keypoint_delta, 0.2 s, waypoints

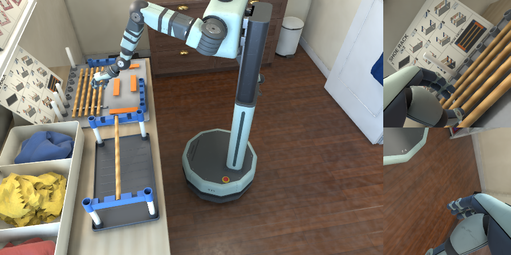R 375 1296 1515, 28 84 46, -96 25 13, 81, tips 13 -10 103, 18 89 104, 3 90 105, -11 90 102. L -471 932 1133, -28 96 -5, 95 28 14, 25, tips 12 -21 104, 20 -58 105, 6 -58 106, -8 -34 56. Base. Camera 1854, 0 74 67, 100 0 0

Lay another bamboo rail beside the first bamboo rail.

R500500500 L487519547496500498488494497t500500500i500500500m500500500r500500500 B500500500
